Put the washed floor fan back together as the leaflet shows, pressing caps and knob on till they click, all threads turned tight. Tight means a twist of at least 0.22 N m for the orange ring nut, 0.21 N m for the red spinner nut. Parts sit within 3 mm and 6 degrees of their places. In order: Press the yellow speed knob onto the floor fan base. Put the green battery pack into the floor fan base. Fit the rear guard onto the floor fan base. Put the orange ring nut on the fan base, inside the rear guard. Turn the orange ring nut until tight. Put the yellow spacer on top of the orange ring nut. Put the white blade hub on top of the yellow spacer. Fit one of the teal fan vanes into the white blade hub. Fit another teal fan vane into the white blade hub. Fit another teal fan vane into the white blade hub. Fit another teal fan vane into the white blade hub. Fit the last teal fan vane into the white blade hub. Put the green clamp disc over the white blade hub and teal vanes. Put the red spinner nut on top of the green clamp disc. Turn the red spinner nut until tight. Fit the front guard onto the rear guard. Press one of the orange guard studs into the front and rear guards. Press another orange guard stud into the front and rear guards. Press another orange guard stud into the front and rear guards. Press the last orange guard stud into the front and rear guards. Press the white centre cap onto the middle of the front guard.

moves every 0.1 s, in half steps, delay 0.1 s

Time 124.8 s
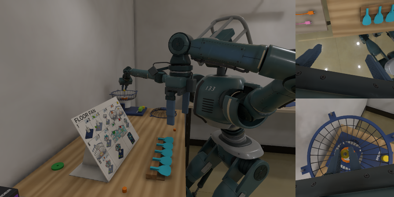C513 R444571649476583551590500543020e523535586 L523545381500600500551500586110e590507349

R500510500
R500510500
R500500500
hold
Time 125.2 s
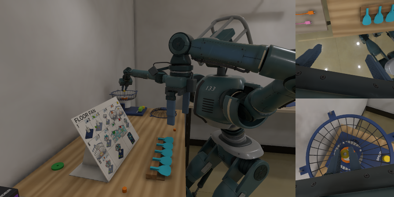C513 R444572649475582551590500543020e523535587 L523545380500600500551500586110e590507349

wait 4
R500502500
hold
R497504501
hold
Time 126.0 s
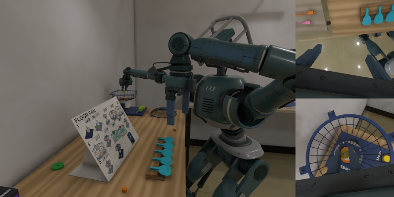C513 R444572649476583551590500543020e523535586 L523545380500600500551500586110e590507349

R500504500
R505504498
R504504500
R503504503
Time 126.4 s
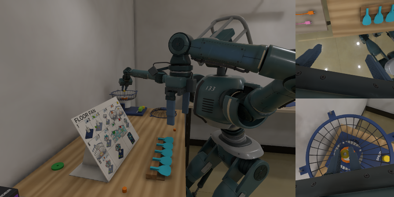C513 R444572649475582551590500543020e524535587 L523545380500600500551500586110e590507349

R498504499
R495504498
R496504494
R500504496
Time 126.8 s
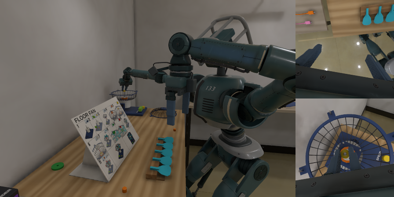C513 R444572649476582551590500543020e523535586 L523545380500600500551500586110e590507349

R500500500
R498498504
hold
R501500498
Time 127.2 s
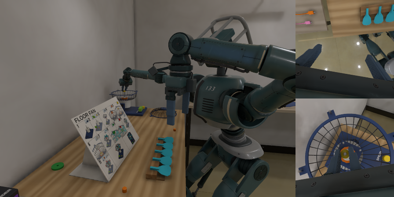C513 R444573650476583551590500543020e523536586 L523545380500600500551500586110e590507349

hold
hold
hold
R498502499
R498504499
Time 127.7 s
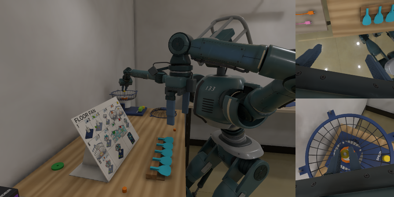C513 R444573649476583551590500543020e524535587 L523545380500600500551500586110e590507349

R500504500
hold
R500502500
hold
